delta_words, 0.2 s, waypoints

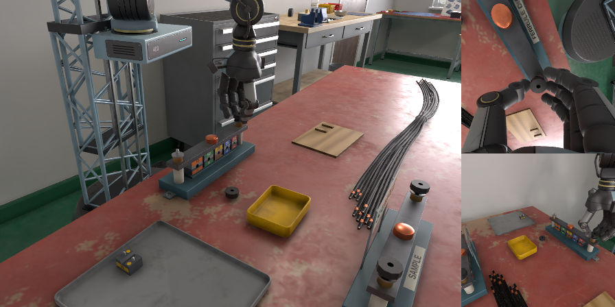R 35 354 924, -2 100 3, -44 -4 90, 28, tips 0 -27 175, 30 18 177, 0 25 178, -30 19 177. Camera 477, 1 47 88, 100 -3 0

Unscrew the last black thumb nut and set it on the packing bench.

R right 1 away 2 ccw 24 close 15t500501500i500500500m500498499r500500500
